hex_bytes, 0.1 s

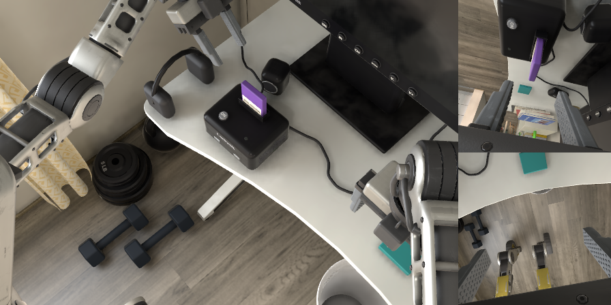R 174 647 179, 0 100 0, 66 0 -75, 110. L -50 745 563, 43 80 -42, 72 -2 70, 50. Camera 977, -6 90 43, 100 6 0

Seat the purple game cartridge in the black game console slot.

done
